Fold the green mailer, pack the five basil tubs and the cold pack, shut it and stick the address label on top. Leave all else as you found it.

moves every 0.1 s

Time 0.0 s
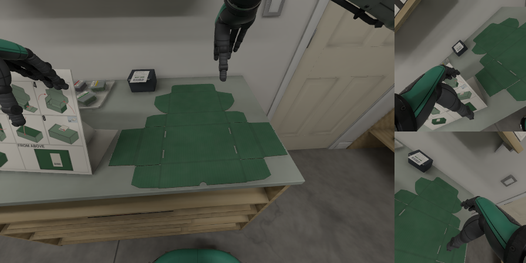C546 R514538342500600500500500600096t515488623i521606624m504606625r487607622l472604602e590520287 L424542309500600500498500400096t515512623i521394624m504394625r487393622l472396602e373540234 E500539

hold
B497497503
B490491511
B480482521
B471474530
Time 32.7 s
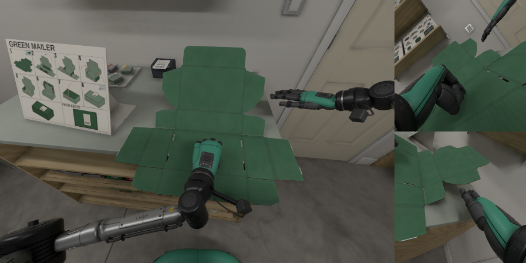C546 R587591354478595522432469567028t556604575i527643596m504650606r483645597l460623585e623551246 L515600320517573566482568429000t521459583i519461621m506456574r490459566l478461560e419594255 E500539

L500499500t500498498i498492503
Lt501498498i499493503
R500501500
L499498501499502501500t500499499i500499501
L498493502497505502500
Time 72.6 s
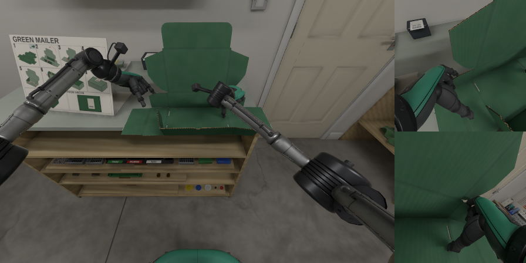C546 R535598383519594530548465580070t513487622i515600625m506544574r490540566l479539560e569575284 L450586377551583479489482402072t515512623i515394623m506456574r490460566l479461559e405556283 E500539

Rm500501501 L497519483502511506500
L498509479503519510500i500501500
L501503480504524512500
L505502482506526512500
L510502487507527511500i501503501
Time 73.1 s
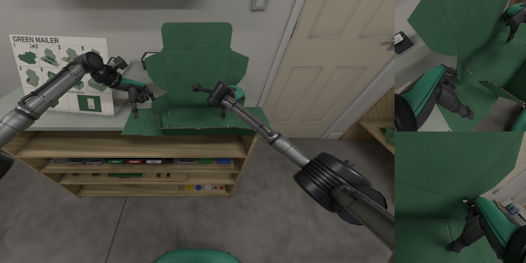C546 R535598383519594530548465580069t513487622i515600625m506544574r490540566l479539560e569575284 L450589365526593474457487411072t515512623i514393623m506456574r490460566l479461559e400556279 E500539

L514502492508527510500
Ri501491502 L519502498509527509500
L521502503510527508500i501502501
L523503510510527507500
Rm500500501 L525503518510525506500
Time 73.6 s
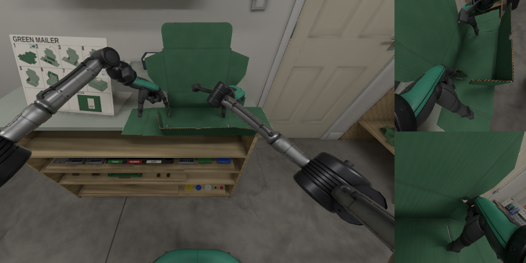C546 R535598383519594530548465580069t513488622i515599625m506544574r490540566l479539560e569575284 L459590365500599486421491439070t515512623i515397624m506456574r490460566l479461559e406556284 E500539

L524503522508519504500i501501500
L522504523505512502500i501501500
Ri502493502 L516505518502506501500i501501500
Rm500501501 L508504512i500501500
Li500501501
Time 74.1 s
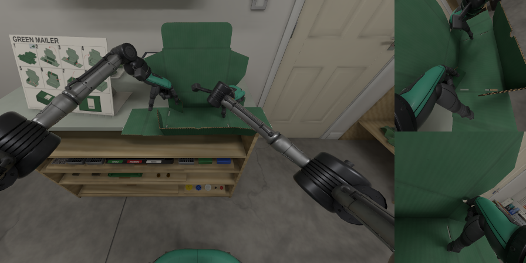C546 R535598383519594530548465580069t514487622i516600625m506543575r490540566l479539560e569575284 L467590372495600493413492451069t515512623i516400625m506456574r490460566l479461559e418554291 E500539

L500502504i500502501
L495501498500498499500i500502501
L487499491498496499500
L480496487495491498500i499500500e474500487
L476491486492485497500
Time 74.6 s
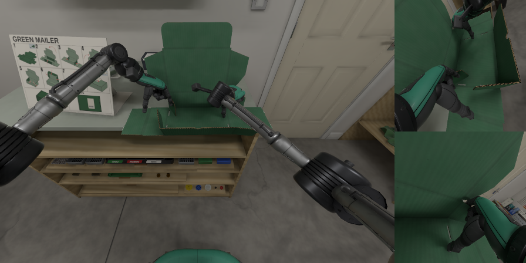C546 R535598383519594530548465580069t513487622i516600625m506543575r490540566l479539560e569575284 L461588367498599489418492444068t515512623i516403626m506456574r490460566l479461559e411554287 E500539

L476484489491481496500i499496499
Rm500501500 L478476493490480496500i500493498
L482473498491482496500i500493498
L487474502494487497500
L493483504496493498500
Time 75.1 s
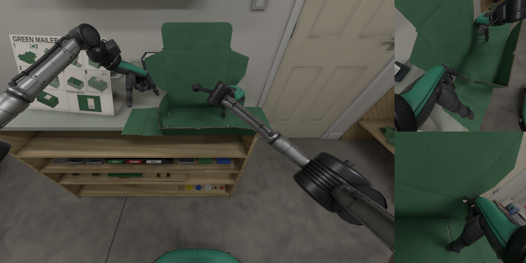C546 R535598383519594530548465580069t513487622i516600625m506544574r490540566l479539560e569575284 L452574362510597478437489423072t515512623i515395624m506456574r490460566l479461559e402551282 E500539

L497494505
hold
hold
Ri500492502
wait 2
Ri501491502
Rm500501501 L501502505
hold
